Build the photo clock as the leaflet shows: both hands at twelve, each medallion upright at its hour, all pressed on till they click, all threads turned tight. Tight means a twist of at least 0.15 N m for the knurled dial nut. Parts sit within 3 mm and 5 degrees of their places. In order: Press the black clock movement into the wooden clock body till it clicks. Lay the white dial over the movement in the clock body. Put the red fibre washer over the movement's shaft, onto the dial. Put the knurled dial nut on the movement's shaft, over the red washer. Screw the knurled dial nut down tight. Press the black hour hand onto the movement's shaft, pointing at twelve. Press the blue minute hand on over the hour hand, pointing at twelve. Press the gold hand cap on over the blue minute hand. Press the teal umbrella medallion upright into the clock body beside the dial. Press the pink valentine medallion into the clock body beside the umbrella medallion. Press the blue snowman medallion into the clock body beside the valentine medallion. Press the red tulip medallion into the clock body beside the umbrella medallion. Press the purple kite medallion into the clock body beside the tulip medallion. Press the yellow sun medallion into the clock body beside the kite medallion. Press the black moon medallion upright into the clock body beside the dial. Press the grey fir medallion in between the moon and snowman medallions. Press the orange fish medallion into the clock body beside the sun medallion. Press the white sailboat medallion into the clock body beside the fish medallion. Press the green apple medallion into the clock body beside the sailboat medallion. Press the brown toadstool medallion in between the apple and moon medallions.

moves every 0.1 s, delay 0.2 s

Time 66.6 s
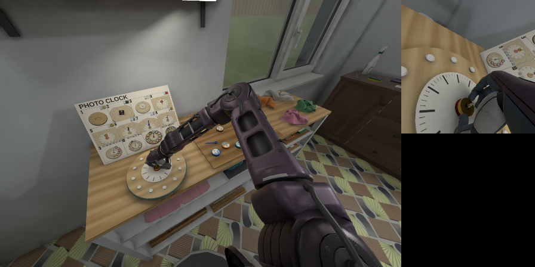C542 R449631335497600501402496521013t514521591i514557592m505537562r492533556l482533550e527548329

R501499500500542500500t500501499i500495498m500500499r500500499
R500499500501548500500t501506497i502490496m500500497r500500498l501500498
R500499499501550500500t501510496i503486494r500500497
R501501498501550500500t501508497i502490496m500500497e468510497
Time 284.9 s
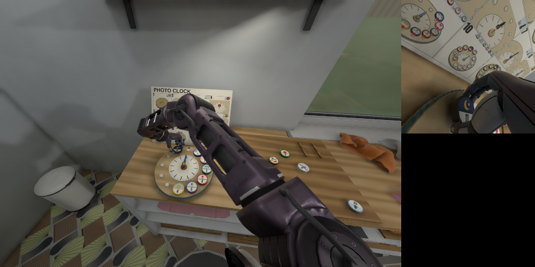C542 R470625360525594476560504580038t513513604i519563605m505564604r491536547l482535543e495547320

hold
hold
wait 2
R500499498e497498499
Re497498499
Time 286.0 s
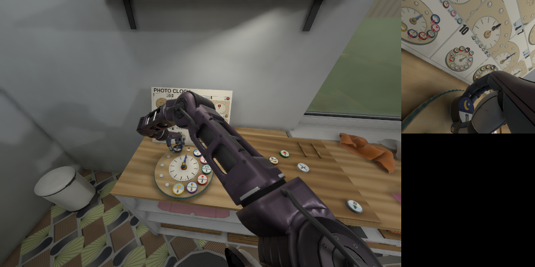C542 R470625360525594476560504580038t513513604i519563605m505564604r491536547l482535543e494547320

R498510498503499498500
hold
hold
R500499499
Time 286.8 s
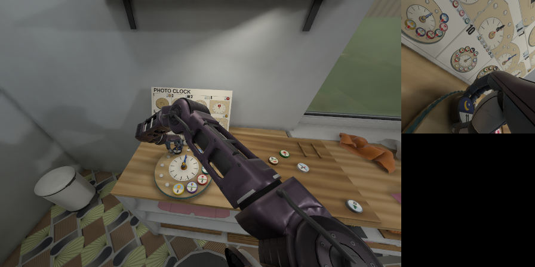C542 R469628360529594483558497581038t512512604i519562605m505564604r491536547l482535543e492548319

hold
hold
hold
hold
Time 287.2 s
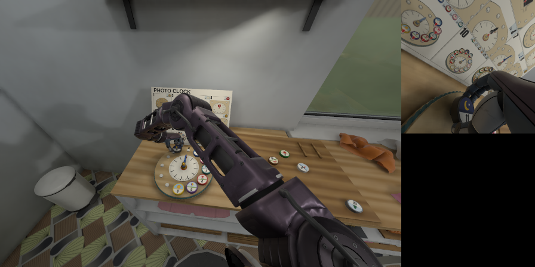C542 R469625360529594482558497581038t512512604i519562605m505564604r491536547l482535543e492547319

R500500499
R501501499
Rt503521496
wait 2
R499502498502501503500
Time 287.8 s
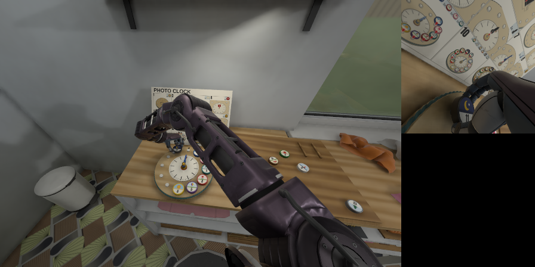C542 R470626360529594482558497581038t513512604i519562605m505564604r491536547l482535543e492547319

R499505498504501506500
R500507498
R500506499
Rt500522496i500490498
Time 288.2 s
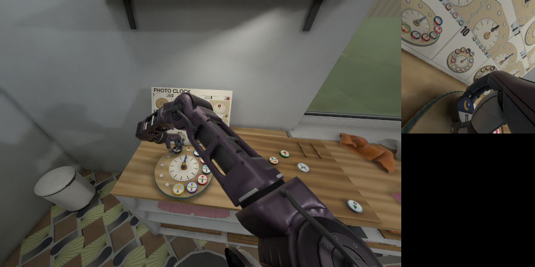C542 R469627360524596485559497580038t514512604i519562605m505563604r491536547l482535543e494547320

hold
hold
Rt500511499i499495500m500495499
Rt501500500i499500500m500499500
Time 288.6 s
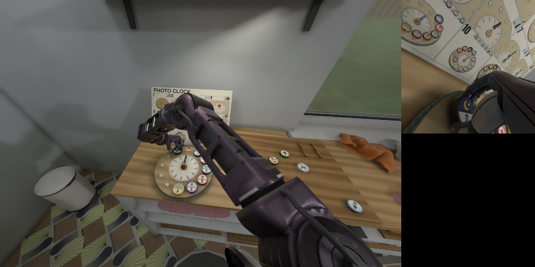C542 R469629360524596485559497580038t513512604i520562605m505564604r491536547l482535543e494548320

Rt501498500i499502500m500502500
Rt501496500i499504500m500504500
Rt500496500i500508500m500506500r500500501l500500501
Ri500508500m500506500r501497503l500499504
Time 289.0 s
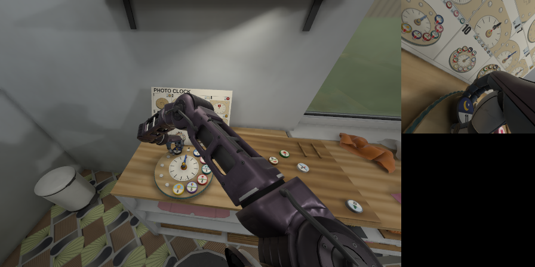C542 R469629360524596485559497580042t513510605i520564605m505565605r491536547l482535543e494548320

Rt499499500i501507500m500503501r500498505
Rt499501500i501505500r500499503
Rr500500502l501499503
Rt500501500r500501503l501499503
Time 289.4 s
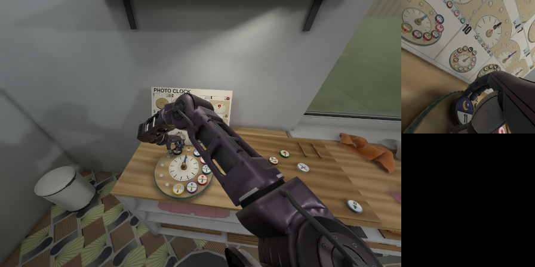C542 R469629360524596485559498580052t513507605i520572605m505571605r492534551l481534546e494548320

Ri500499500
R500498499i500497500r500501503
R500495498501500502500r500500502l500500501
R500490498503500506500e511488505
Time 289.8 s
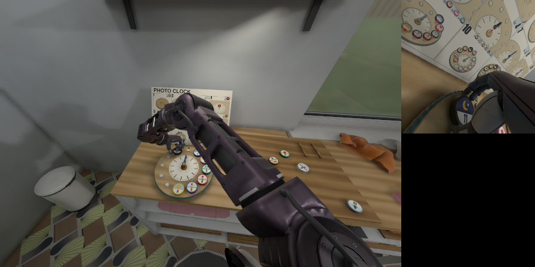C542 R469629360524596485559498580051t513508605i520573605m505571606r492535554l482533549e494547320

R501488498506500510500r500499501e521483508
R502490498508500512500e527486510
R502492497508500513500e528489510
R501494496508500513500e526493509
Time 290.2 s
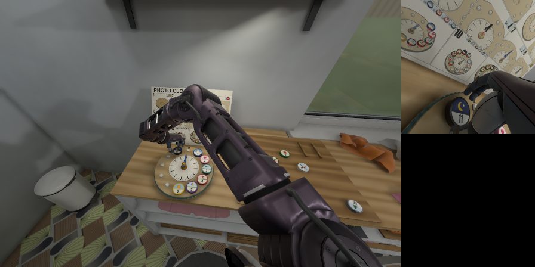C542 R470625360511599493559499580050t513508605i520571605m505571606r492534556l482533550e500542322

R501495497506500510500e518493505
hold
hold
hold
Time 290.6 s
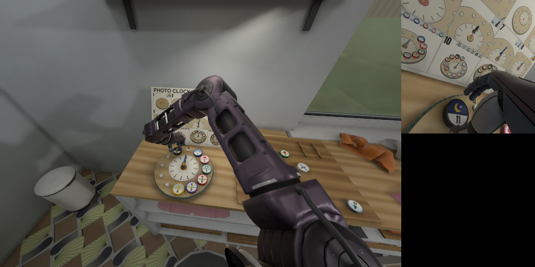C542 R469623359500600500559500580050t513508605i520571605m505571606r492534556l482533550e508539325

hold
hold
R500505499t500498500i500501500m500502500
R500510499
R500512500
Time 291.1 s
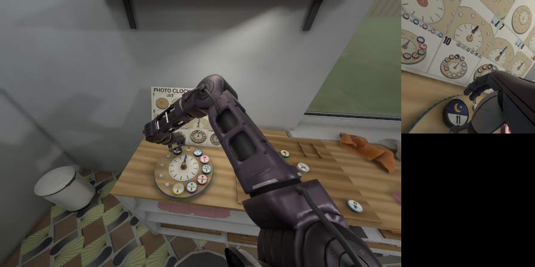C542 R469624359500600500559500580051t513508605i520571605m505571606r492534556l482533550e508539325

R500510499
R500506499
hold
hold
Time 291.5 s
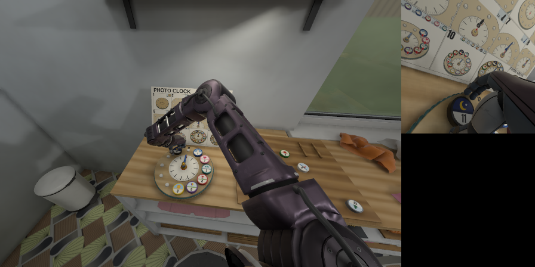C542 R470628359500600500560500580053t513506605i520572605m505573606r492534556l482533550e507542325

hold
Rt500505500i500495500m500495500
hold
Ri500495500m500495500
Rt500504500i500495500m500494500
Rt500504500i500495500m500494500
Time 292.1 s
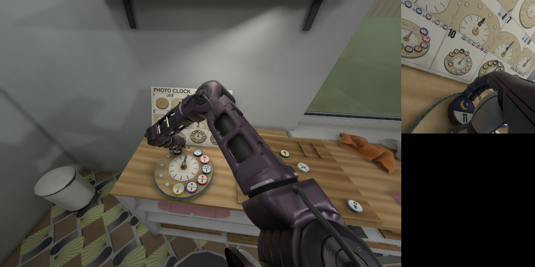C542 R470628359500600500559500580046t513510605i520568605m505569606r492534556l482533550e507543325

Rt500499500i500495500m500494500
Rt500505500i499498500m500498499
Rt501514498i499495499m500495498r500500498l500501498
Rt502523496i499492498m500492497l501500498
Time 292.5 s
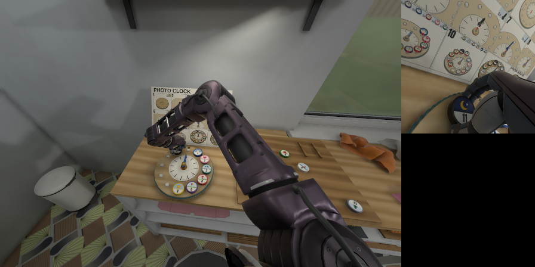C542 R470628360500600500559500580042t513510605i520564606m505564606r492534556l482533550e507543325

Rt502522495i499490498m500491497r500500497l501500498
Rt501523495i499488498m500488497l501500498
R499500499500498500500r500500498
R499499499500496500500r500500498l500500498
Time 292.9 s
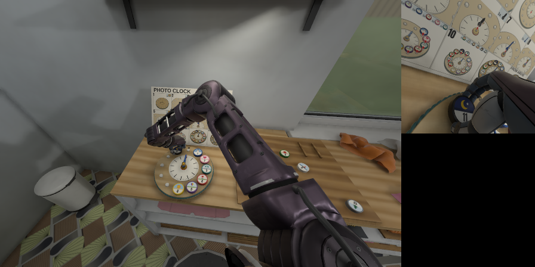C542 R470628359500600500559500580039t513513604i520564605m506564605r492534553l483533547e507543325

R500499499500495500500m499488497r500500498l500500498
hold
R500500499500498500500r500500498l500501498
hold
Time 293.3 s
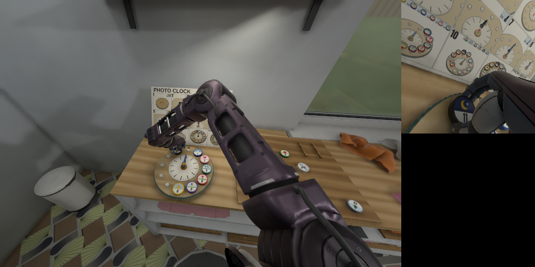C542 R470628359500600500555500583039t512513604i521564605m505564605r492533551l482533545e508542325

hold
Rt501517497i499491499m500491498r500501499
Rt500506500i500497500m500497500r500501500
Rt500499500i500501500m500501500r500500501
Rt500497500i500503500m500503500
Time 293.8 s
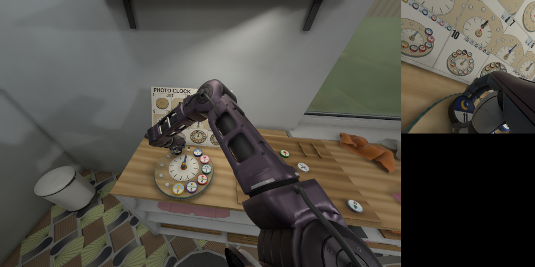C542 R470628360500600500555500584040t512511605i521564606m505565606r492534549l482534544e508542325

R500492498t500496500i500505500m500505500
R499485497t500496500i500506500m500506500r500500502l500500501
R495485492t500498500i499504500m500504500r500500503l500499504
R492493486m500501500r500500503l500499504
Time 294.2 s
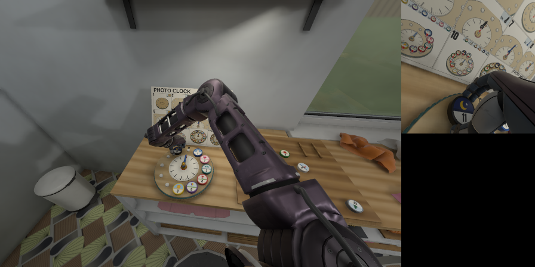C542 R469625359500600500555500584050t512507605i521570606m505570606r492534551l482534544e509540325

R489499483t500501500r500501503
R489502483r500500502
R493506488r500500502l500500501e490501497
R497509494l500500501
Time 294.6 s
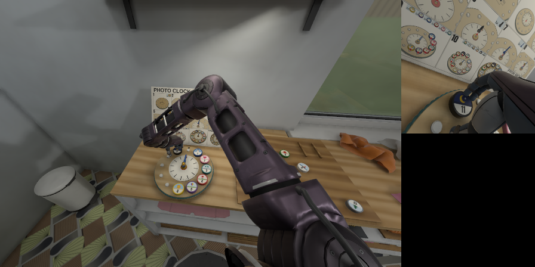C542 R466624354500600500555500584050t512508605i520571606m505571606r492534554l482533548e506539324

R499510498l500500501
R499512498500500500500l501500501
R500513499i500499500
R500511499
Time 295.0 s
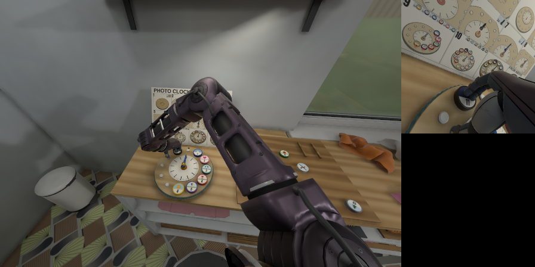C542 R465626354500600501555499584050t512508605i520571605m505571605r492534555l482533549e504541324

R500503499m501500501l500500501
R500494499i501499500
R500485499
R500479499i500499500
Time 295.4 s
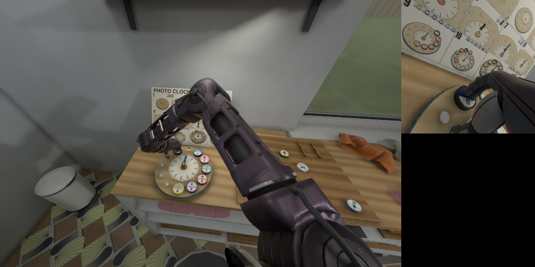C542 R465626353501600501555499584050t512508605i520571605m505571605r492534555l482533550e504540324

R500483498
hold
hold
Ri500501500
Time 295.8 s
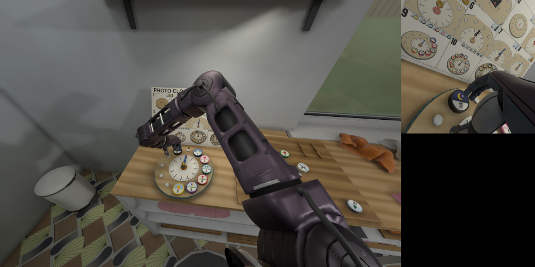C542 R465620353500600500555500584050t512508605i520570605m506571606r492534555l482533550e506536324

hold
R499496499t500494500i500507500m499506500
R499490499
R500485499
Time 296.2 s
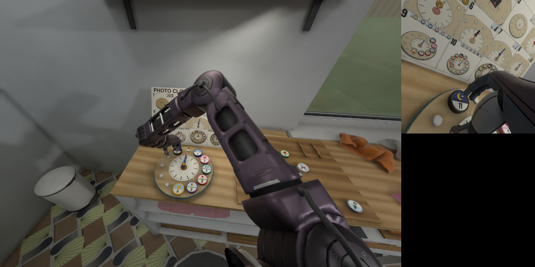C542 R465620353500600500555500584052t512507605i520572605m506572606r492534555l482533550e506536323

R500484498
R500488498
hold
hold
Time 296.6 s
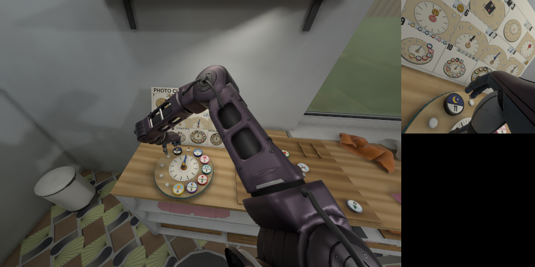C542 R465615353500600500555500584062t512502605i520577605m505577606r492534555l482533550e508533323

hold
B499498497
B495492488
R500499499 B489483475
B483474461
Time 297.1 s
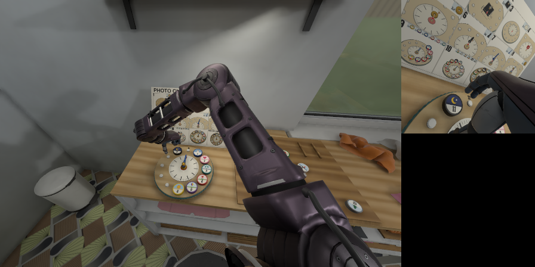C542 R466615353500600500555500584062t512502605i520577605m505577606r492534555l482533550e510533323

B478466448
B473460437
R502499499 B470456431
B467452425
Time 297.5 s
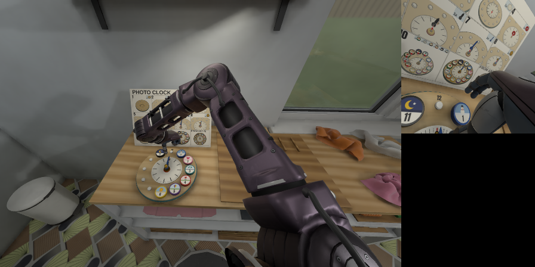C542 R466614353500600500555500584062t512502605i520577605m505577606r492534555l482533550e514533323

B466451423
B465451422
B467452425
B469455430
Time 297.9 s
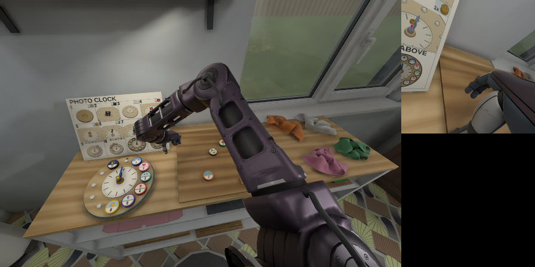C542 R465614352500600500555500584062t512502605i520577605m505577606r492534555l482533550e514533322

B473460437
B477466448
B483473459
B488482472
